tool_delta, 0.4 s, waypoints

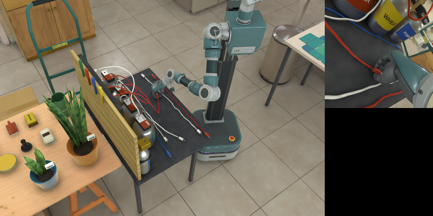R -23 1619 1452, -2 100 9, -99 -1 -10, 15, tips 14 31 124, 23 59 125, 6 62 125, -10 43 56, -22 42 51. Base. Camera 2334, 1 77 64, 100 -1 0

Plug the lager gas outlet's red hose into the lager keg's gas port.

R502498508500500500502t500498501i500503501m500496500r500498510l501497509 B500500500
